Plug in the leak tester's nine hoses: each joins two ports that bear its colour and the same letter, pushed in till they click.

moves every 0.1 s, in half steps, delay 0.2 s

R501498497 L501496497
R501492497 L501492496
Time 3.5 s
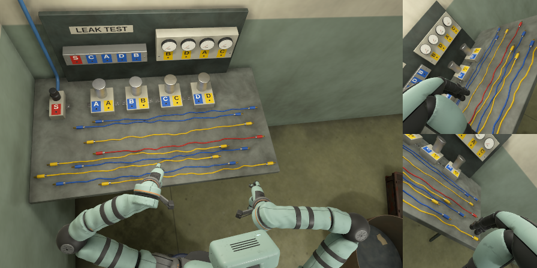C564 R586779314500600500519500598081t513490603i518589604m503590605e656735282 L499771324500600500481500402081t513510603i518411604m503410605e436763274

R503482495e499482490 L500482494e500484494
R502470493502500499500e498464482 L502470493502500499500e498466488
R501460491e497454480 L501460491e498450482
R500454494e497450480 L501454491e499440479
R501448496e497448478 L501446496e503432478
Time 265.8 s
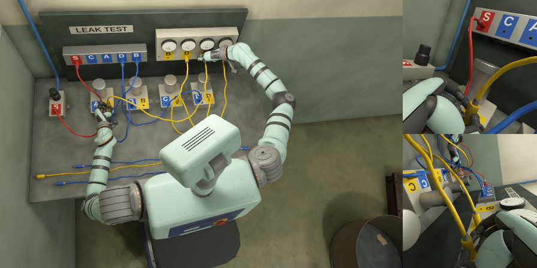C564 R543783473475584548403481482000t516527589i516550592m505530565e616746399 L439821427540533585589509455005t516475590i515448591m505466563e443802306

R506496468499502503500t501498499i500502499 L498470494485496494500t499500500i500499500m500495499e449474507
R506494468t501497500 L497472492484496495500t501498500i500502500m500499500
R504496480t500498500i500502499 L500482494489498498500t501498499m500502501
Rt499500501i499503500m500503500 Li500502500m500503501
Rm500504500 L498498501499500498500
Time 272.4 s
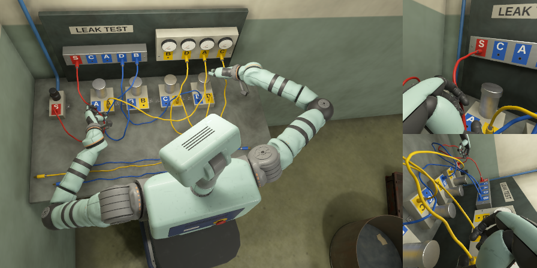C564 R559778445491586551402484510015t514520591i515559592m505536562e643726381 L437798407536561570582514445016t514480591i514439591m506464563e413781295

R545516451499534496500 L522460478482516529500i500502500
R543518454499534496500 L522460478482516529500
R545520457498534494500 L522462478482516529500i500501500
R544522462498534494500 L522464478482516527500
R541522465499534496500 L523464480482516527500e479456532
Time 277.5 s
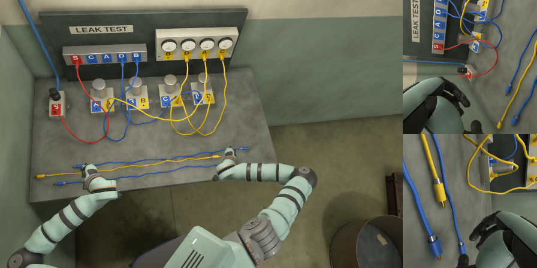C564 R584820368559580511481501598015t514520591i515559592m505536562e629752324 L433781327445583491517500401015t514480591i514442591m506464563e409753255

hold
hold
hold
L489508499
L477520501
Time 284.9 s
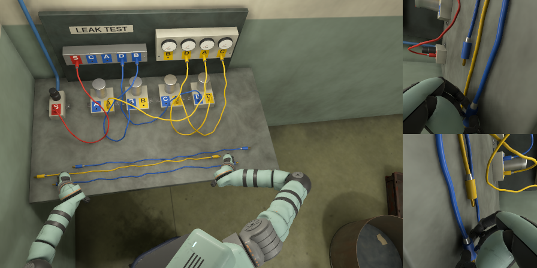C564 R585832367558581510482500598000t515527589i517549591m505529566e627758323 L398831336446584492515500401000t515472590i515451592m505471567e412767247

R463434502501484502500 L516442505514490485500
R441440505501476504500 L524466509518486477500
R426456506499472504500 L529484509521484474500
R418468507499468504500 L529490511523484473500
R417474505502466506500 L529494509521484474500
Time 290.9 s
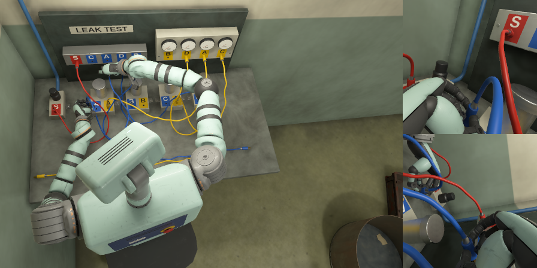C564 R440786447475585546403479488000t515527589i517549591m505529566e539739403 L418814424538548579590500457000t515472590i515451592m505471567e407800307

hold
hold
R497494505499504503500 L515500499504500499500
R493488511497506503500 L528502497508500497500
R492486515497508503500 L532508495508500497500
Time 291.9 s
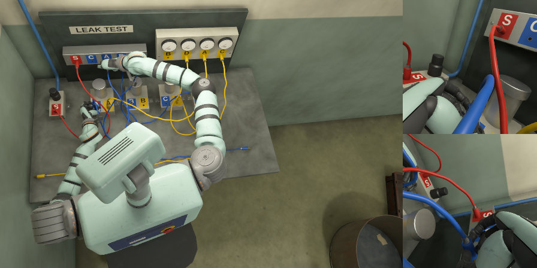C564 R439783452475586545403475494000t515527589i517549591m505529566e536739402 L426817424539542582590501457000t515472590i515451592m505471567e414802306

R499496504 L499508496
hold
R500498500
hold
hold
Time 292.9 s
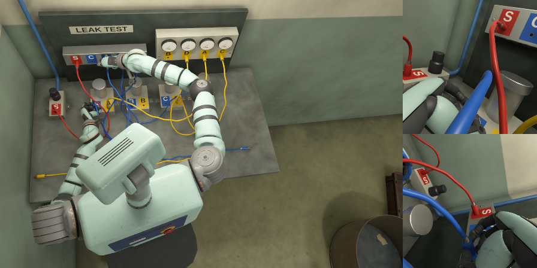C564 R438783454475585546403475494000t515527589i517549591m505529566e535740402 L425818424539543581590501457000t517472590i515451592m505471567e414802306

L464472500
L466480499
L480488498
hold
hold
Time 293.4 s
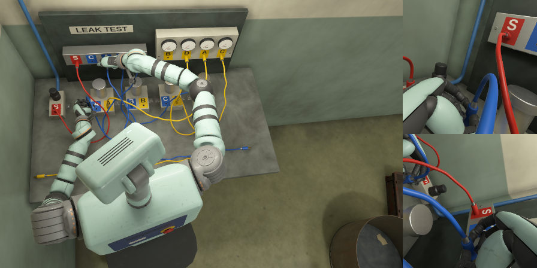C564 R438783454475585546403475494000t515527589i517549591m505529566e535740402 L418812424538547580590502457000t516472590i515451592m505471567e407800307

hold
hold
L515504499504500499500
L530510500506502500500
L538516500509502501500
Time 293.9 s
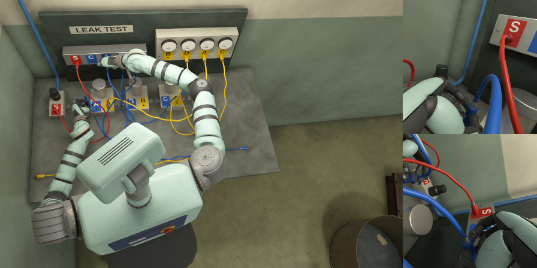C564 R438783454475585546403475494000t515527589i517549591m505529566e535740402 L418812424537547580590502457000t516472590i515451592m505471567e407800307

L535518499509502501500
L523518499e513504502
L508516499
L502516499
L499512498
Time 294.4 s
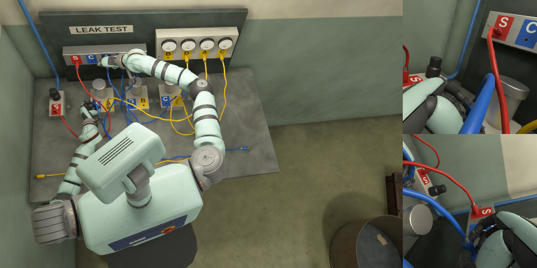C564 R438783454475585546403475493000t515527589i517549591m505529566e535740402 L426817424539542582589505455000t516472590i515451592m505471567e413802306

L499506498
hold
hold
R499498504497500499500 L499504498502500499500
R501498508496498499500 L499508498506500500500
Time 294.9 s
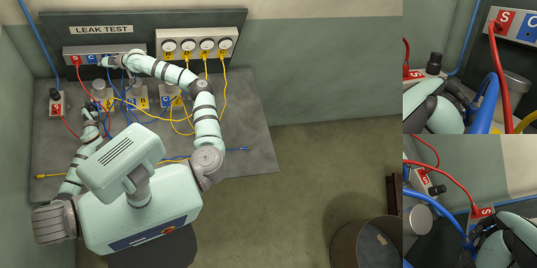C564 R438783454475585546403475494000t515527589i517549591m505529566e535740402 L426819424539542582589505455000t516472590i515451592m505471567e414802306

R502498512499496496500 L498512501508502504500
R501502516501494496500 L499516503504504507500
R500502513501494497500 L499510503
hold
hold
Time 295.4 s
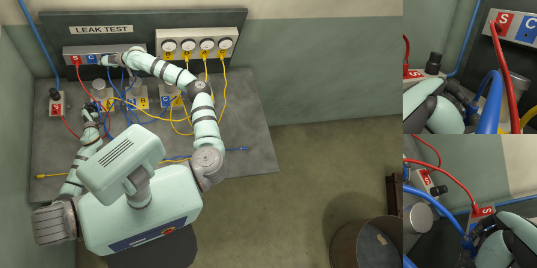C564 R438784456475587544403477490000t516527589i517549591m505529566e532742402 L426821425539539583588510454000t517472589i515451591m505471567e415803306

R501498508
hold
hold
hold
R501496497489500499500t500504499i500496498 L499500498504500501500t499489495i502511494m500500501
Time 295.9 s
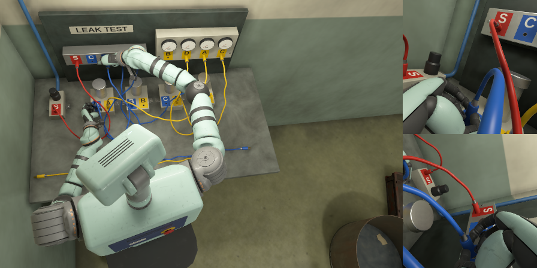C564 R438784456475586544403477489000t516527589i517549591m505529566e531742402 L425821425539539583588510454000t518472589i515451591m505471567e415803306

R502494493483500499500t501500500i500499500 L501494496508500499500t499500500i500501500m500500499
R501494485489496498500t500499500i500501500 L501486496503498495500t500501500i499499500m500500499
R504496475499494496500t500498500i500501500 L501476496495494491500t500501500i499499500m500500499
R506496468503492497500t500498499i500502499 L500470494488494489500t501501499i500499499
R507494466505490496500t500498500i500502500 L502470493486494490500t500503499i500498499
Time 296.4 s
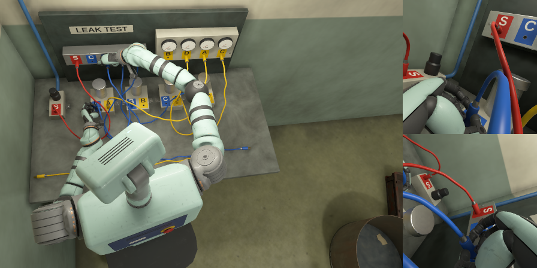C564 R438784455475590536403477490001t516526590i517550591m505529566e531742402 L425820425539537584589509454000t517474590i515450592m505471567e416803305

R505496477t500498500i500502500 L501480496492496494500t499503500i499496499m500499500
Rt500500501i499503500m500503499 L499492498t499501501i499496500m500497499
R499498498t499501501m500505498 Lt498500501m500495498
Ri498502501m501504500 Lm500496500
Rt499502501i499498501m501505498 Lt498498500i500502500m500495497
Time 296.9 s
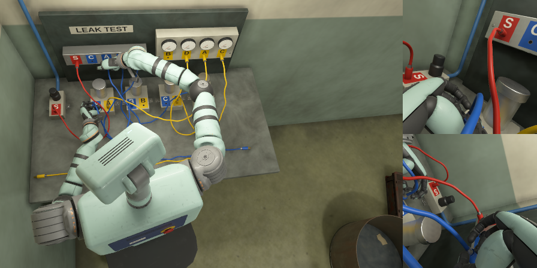C564 R439783450475589537403480484006t516523590i517553591m505530566e535741402 L425815424538541583591500458006t517477590i515446591m505470566e415803305

Rt500505500i500496501 L499496496t499495500i501504500
R501496496500498500500t500505500i500495500 L498496494501502497500i500504500
Ri500495500 Li501504500
Ri501495500 L499498498500500500500i500504500
Rt500496500i501495500 Li501505500
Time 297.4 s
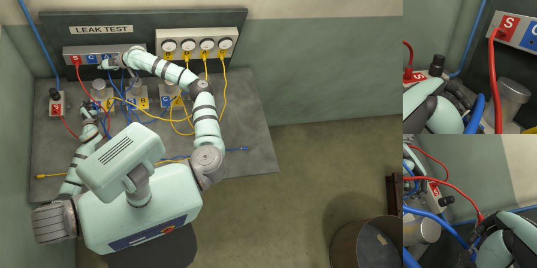C564 R439783450475590537403480483003t515528591i515550592m506537563e534741402 L425815423539540583590499457004t515472590i515448591m505464562e414803305

Ri501495500 Lt500504500i500505500
Rt500501499i500498499 Li501505500
Rt501509497i501495496m500500498 Li501505500
Rt501514494i502491493m500500497 L499496498t500498499i500501499
Lt501492497i501505496m500500498
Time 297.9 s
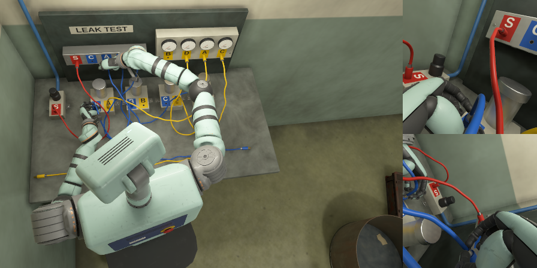C564 R439783450475590537403480483002t515526591i516544592m506537563e534741402 L425815424539541583591499457003t515474590i516454592m505464562e414803305

Ri502490494m500500497 Lt501489496i501506495m500500497
Li501507496
Rt501511495m500500497 Lt501491497i501508496m500500497
Lt501491496
Lt501490496i502509495m500500497
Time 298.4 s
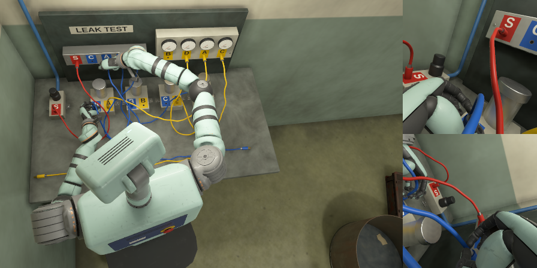C564 R439783449475590537403480483000t515529590i516544591m506537558e534741402 L425815424539541583591499457000t515472590i516456591m505464559e414803305

Rt501512494i502489493m500500497 Lt501489495
Li501510494m500500497
hold
R497494499m500501498 L502500499i502510494m500500498
R497492503t501510495i501491494 L501502504m500499498
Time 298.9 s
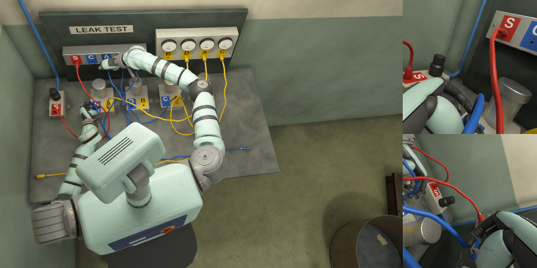C564 R439783450475590537403480483000t515529590i516544592m506537555e534741402 L425815424539541583591499457000t515471590i516456591m505463556e414803305

R498494511t501509496i501492495 L500508506t501489495e495494510
R498500520t500510495i501491494 L498516507t501487494i502511493
R496506527t501511495i502490494 L494524508i502512492
R498510532t500513494i502488493 L496528512
R500510538t499513494i503487492 L496532514i502512493
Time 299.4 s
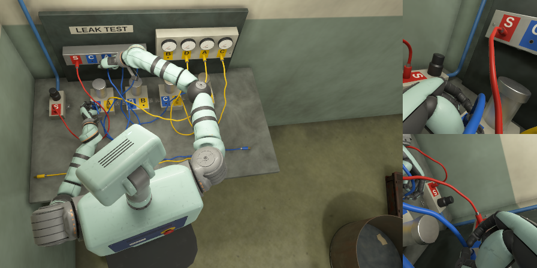C564 R438783451475590537403480483000t517529590i516545592m506538553e531743401 L425816424539540583590500457000t515471589i516456591m505462553e414802307

R502510544 L494536515
R501510542 L492530515
R498510532 L494528513
R499506522 L494518508
R499502511 L496508501
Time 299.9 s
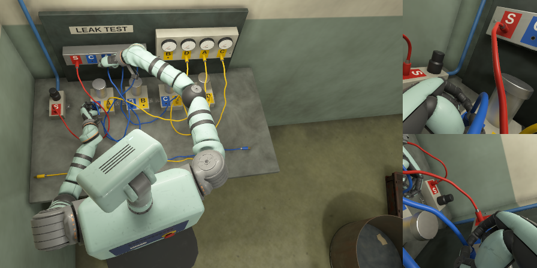C564 R438783452474589537404480482000t518530589i516545591m506538553e527744401 L425818425539539583590500457000t516472589i517457590m505462553e415801309

R501498502e523480507 L499502498
R501496496e519482506 L501498496
R501496496 L501498496
hold
hold
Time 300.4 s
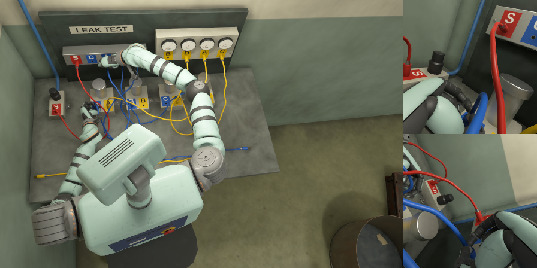C564 R438783452475590537403480483000t517530590i516545592m506538553e532741402 L425817425539541582590499457000t516472590i516456591m505462553e414803306

hold
R499496496 L499498498i502511493
R500494494t499507496i502494495m500499502 L499496496t500492496i501505496m500500502
R504482488t498497500i500505498m500498506 L497494492t499502500i499493499m500500505
R509468476t497491501i498512499m500499506 L496492487t499507501i498486500m500501506
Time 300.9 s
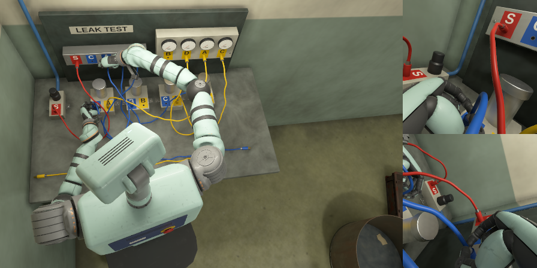C564 R438783452475590537403480483000t517530590i516545592m506538553e532741402 L425817425539541582590499457000t516471590i516456591m505462553e414803306

R514458455t498490502i498513500m500500505 L491488480t498509502i498486501m500500505
R519460437500504500500t499493501i498509501m499500505 L490486476t499507501i498491501m500500505
R528468427501512497500t500497499 L489482474t499503499i499497500m500500504
R536480426500522494500t500500499 L488480472t500500499e478498480
R538492437499528492500 L488474470
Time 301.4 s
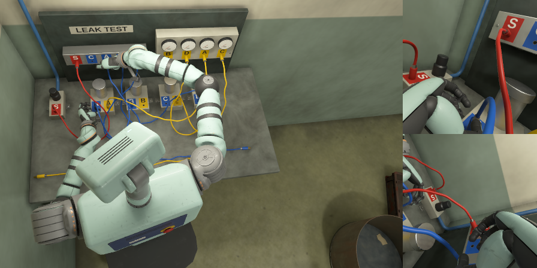C564 R441775444476589538403480485014t514521592i515558592m506536560e541733403 L423815421539541583591499457014t514479591i514442592m505463560e413803303

R538500449501532491500 L487470468
R536502458501536491500 L492466469
R535502461501536491500 L495462468
R536504463501536491500 L502460468
R536506463502536493500 L509460470
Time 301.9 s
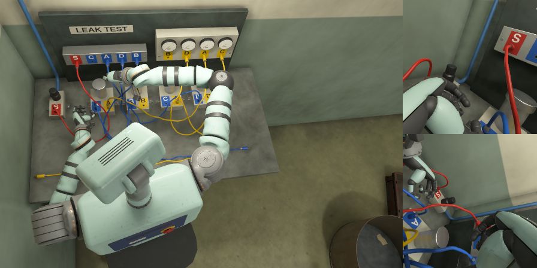C564 R452774428493590543402487511014t514521591i514558592m505536562e551725402 L420809413539541583591499457014t514479590i514441591m505463563e408804296

R535510465502534493500 L515460470e499502485
R536514469501534491500 L519460470e501502489
R535518473501536491500 L522460471
R534522476501536491500 L525462473
R533524478501536491500 L525464475
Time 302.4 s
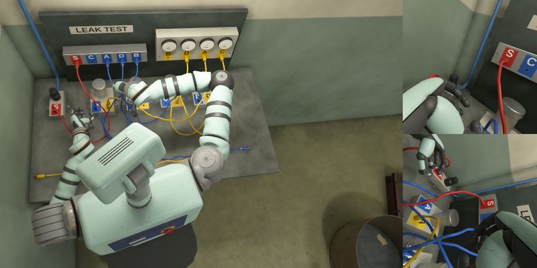C564 R463777419513589544410493542014t514521591i514558592m505536562e550724402 L423798405539541583591499458014t514479590i514441591m505463563e408804291

R533528480503536490500 L526468478
R532532483503536490500 L528474482e515504501
R531532485501534491500 L527480487e502500506
R528532490502530493500 L525488492e497498510
R525530494502528493500 L522494497e497498510
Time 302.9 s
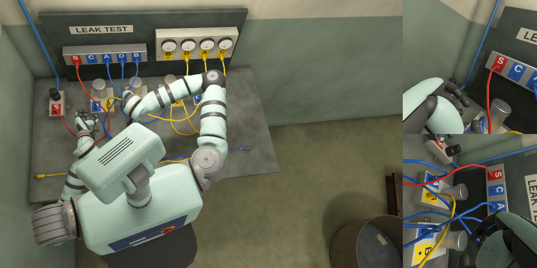C564 R473785414534586538429498570014t514521591i514558592m505536562e543726403 L430790399539541583591499458014t514479590i514441591m505463563e414806290

R519522494502522493500 L517498501
R513514496501514496500 L513500502
R507506496 L508498499
hold
hold
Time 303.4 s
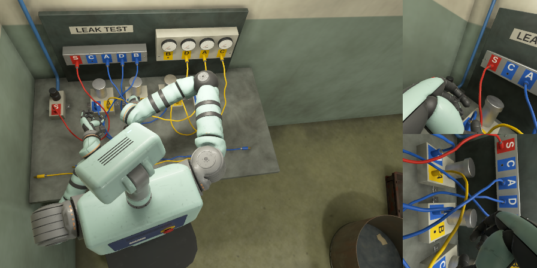C564 R479792412547583529447500585014t514521591i514558592m505536562e537728403 L435789398539541583591499458014t514479590i514441591m505463563e414806292

hold
L499498498 B498498498
B492491490
B484481480
B476472470
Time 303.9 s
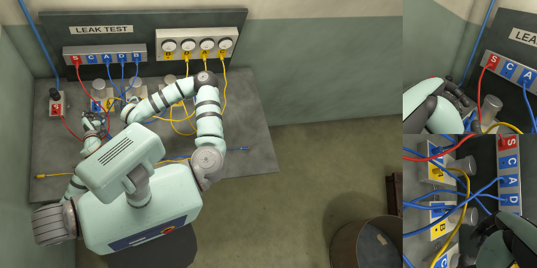C564 R481793412548583529448501585014t514521591i514558592m505536562e540728402 L437789399540541582590499456014t514479590i514441591m505463563e416806292

B469465461
B464459454
B460455450
B458453449
B459454449
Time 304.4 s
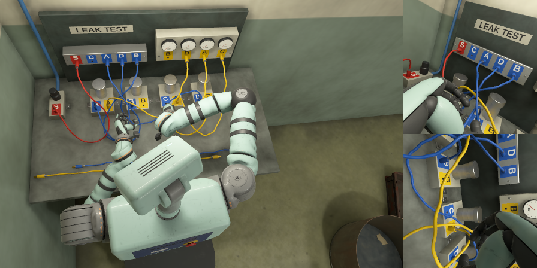C564 R525792401551583521461501592014t514521591i514558592m505536562e580728383 L480789395552541575582499443014t514479590i514441591m505463563e441806292

B461456451
B465461457
B471467464
B478475473
B486484482
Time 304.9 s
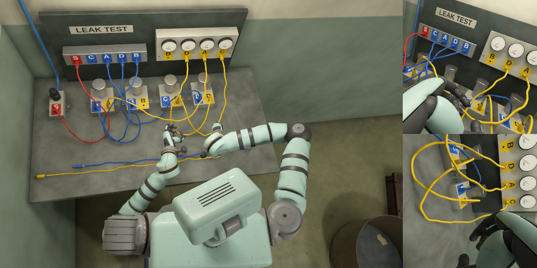C564 R568792382554583513476500597014t514521591i514558592m505536562e616728358 L522788383563541566572500431014t514479590i514441591m505463563e465806290

B495493493
hold
hold
hold
hold
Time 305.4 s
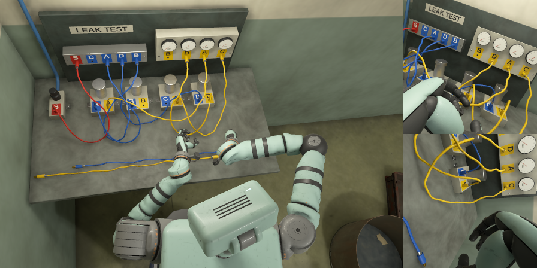C564 R578792377555583510481501598014t514521591i514558592m505536562e628728348 L532789380566541563569499428014t514479590i514441591m505463563e474806288

hold
hold
hold
hold
R496500499 L482500496497502505500
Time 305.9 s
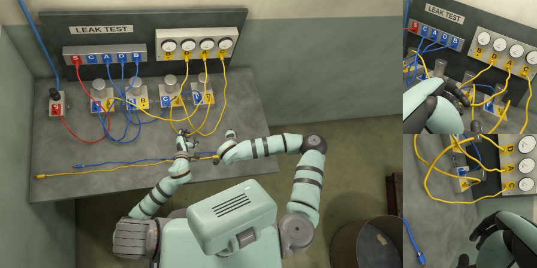C564 R578792376555583510481501598014t514521591i514558592m505536562e629728348 L533789380566541563569499428014t514479590i514441591m505463563e474806288

R497502497 L465502489495502510500
R496504495 L444506485493504517500
R494506496 L428510480489506523500e432486491
R495506497 L413512479486506526500e419478492
R493508498 L404514480484506529500e415472487
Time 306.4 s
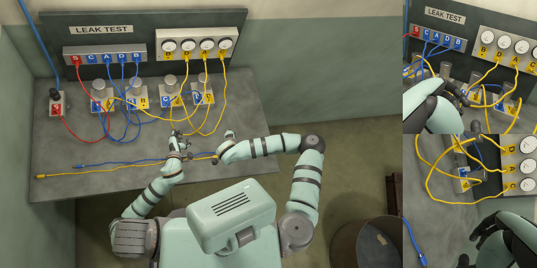C564 R577794377555583510481501598014t514521591i514558592m505536562e628729348 L521791377563552558566503425014t514479590i514441591m505463563e464804286

R493510498 L402514478485508530500e413464481
R493512498 L401514476485508530500e413456479
R492514496 L403514476485508530500e414450476
R492514494 L404514478486508532500e418444477
R490516497 L404514478486506532500e423436473
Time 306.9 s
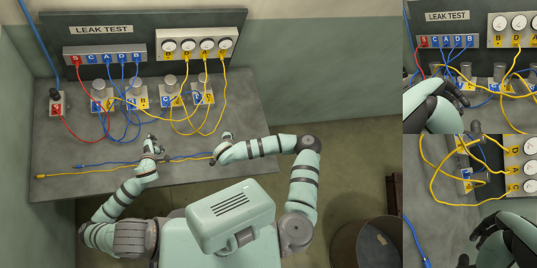C564 R575798376555583510481501598014t514521591i514558592m505536562e625732349 L493796371549575545559510420014t514479590i514441591m505463563e440793280

R490518497 L404514478485506530500
R488520496 L404514478485508530500
R489522498 L406516477485508530500
R489522498 L406516477485506530500
R490522497 L406516477485506530500
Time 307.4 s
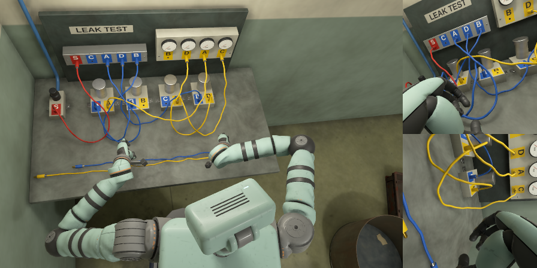C564 R572804376555583510481501598014t514521591i514558592m505536562e621737350 L466802364527592530549514414014t514479590i514441591m505463563e421774271

R490522495 L406514477484508533500e463424479
R488522496 L406516477484508533500e469426483
R488522496 L406516477485506530500e478436484
R490520497 L406516477485506530500e483444487
R490518497 L406516477485506530500e487448492
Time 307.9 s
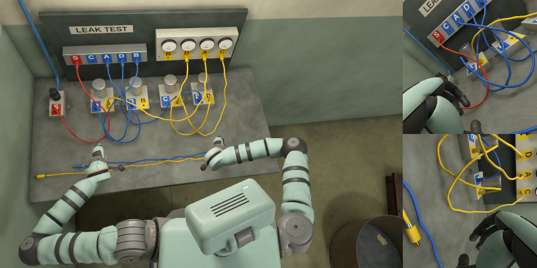C564 R568811376555583510481501598014t514521591i514558592m505536562e617742350 L438808358500599515539513409014t514479590i514441591m505463563e412755265

R492518496502502499500 L406516477486508532500
R492516496 L405516475486508532500
R492514496 L407516475485506530500
R493512498 L408518476485506530500
R495510497 L406518477486508532500
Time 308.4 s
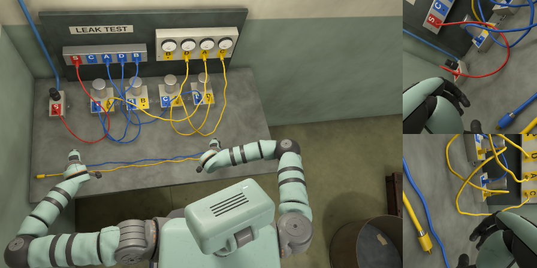C564 R566815375555583510482500598014t514521591i514558592m505536562e614746350 L413813352475597503529510405014t514479590i514441591m505463563e410744263

R495510497 L406518477486508532500
R497508497 L408516476485506530500
R497506497 L416516478486506528500e499502511
R497504499 L428514480489506525500
R499504498 L446508484492504520500
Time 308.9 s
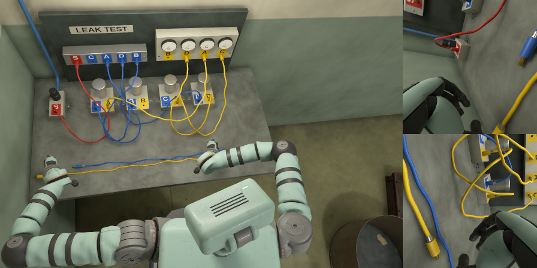C564 R564819375555583510482500598014t514521591i514558592m505536562e611749349 L384819345447584492520503402014t514479590i514441591m505463563e409741264

R499504498 L465504489494502513500
R501500497501500502500 L483500493
L499498496499500503500
hold
hold
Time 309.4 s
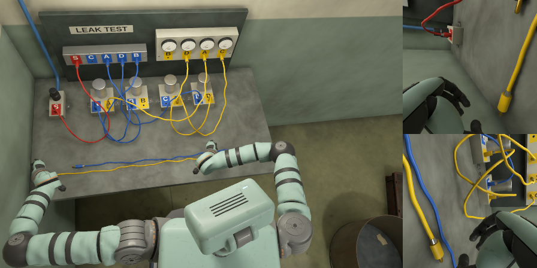C564 R563820375555583510482500598014t514521591i514558592m505536562e611750349 L374821343439578489517500402014t514479590i514441591m505463563e409742264

hold
hold
hold
R504498499 L504494499
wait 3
R504508494 L508508497
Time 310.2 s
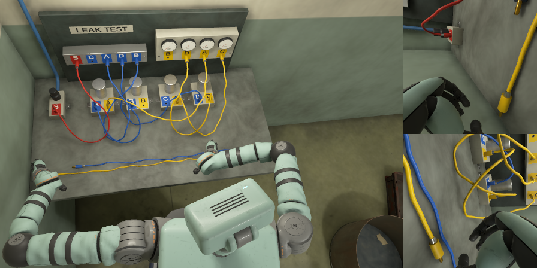C564 R563820375555583510482500598014t514521591i514558592m505536562e611750349 L375820343438578489517500402014t514479590i514441591m505463563e409742264

R507522489 L512522498502502499500
R508534487 L514532497503504501500
R509538489500502500500 L512536498
R506536492 L509534497500502500500
R503530495 L506530498
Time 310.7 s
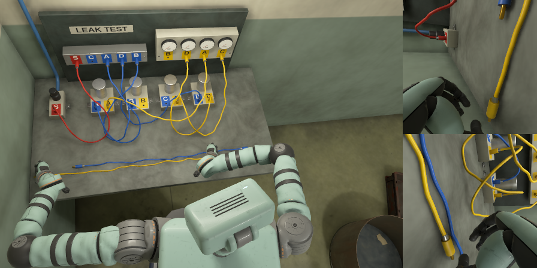C564 R564826373555583510482500598014t514521591i514558592m505536562e611753348 L377826343438578490516500401014t514479590i514441591m505463563e410748263

R503524497 L503524497
R503518497 L504516499
R501508497 L501506497
L501500497
hold
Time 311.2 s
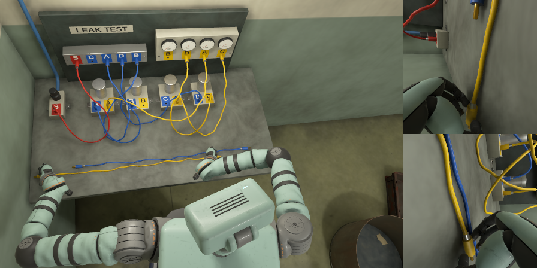C564 R565834373555583510483500598014t514521591i514559592m505536562e610759346 L377834343438578491515500401014t514479590i514441591m505463563e413756264

hold
R501500502t500503500i500497500 Lt500497500i500503500
R501500504498500501500t501505500i501495500 L499494498t501495500i501505500
R501498504i501495500
Rt500503500i500495500 Li500505500
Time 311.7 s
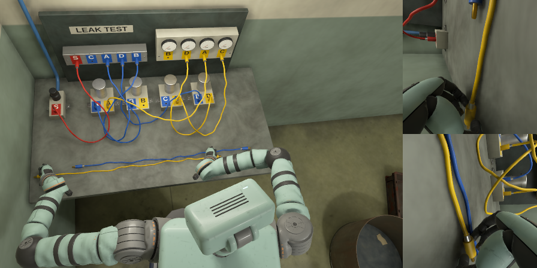C564 R565834373555583509483500598011t514523591i514557592m505536562e610759346 L377834343438578491515500401011t514477590i514444591m505463563e413756264

Ri501495500 Li500505500
Rt500501500i501495500 Lt500499500i501505500
Rt500502500i501495500 Lt500498500i501505500
Rt500502500i501494500 Lt500500499i501502499
Rt500500499i500497498 Lt501491495i502509494m500500498
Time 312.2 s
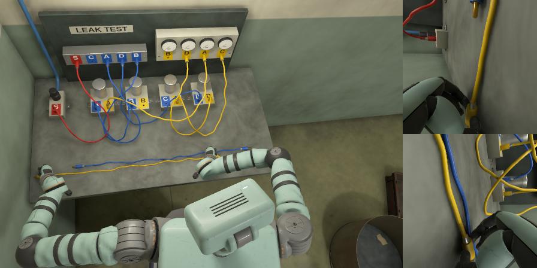C564 R565834374555583509483500598005t515526591i515552592m505536562e610758346 L377834343438578491515500401005t515474591i515450592m505463563e413756264

Rt501509495i502489494m500501498 Lt502483490i503516488m500500497
Rt502518490i504482488m501500497 Lt502480488i503518487
R503500497t503521487i505479486 Lt502480489i503519487m500500497
Rt503521487m500500497
Lt502485493i503516491m500500497
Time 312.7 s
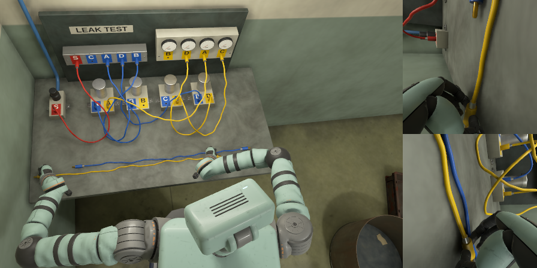C564 R565834374555583509483500598004t515527590i515550591m505536560e610758346 L377834343438578491515500401003t515472589i516451591m505463560e413756264

Rt503522486i505479485m500500497 Lt502489495i502512493
Lt502490496i502511494m500505503
L502496499m500504503
Rt503522485i505478484m500500497 Lm500504504
Lt501489495m500503504
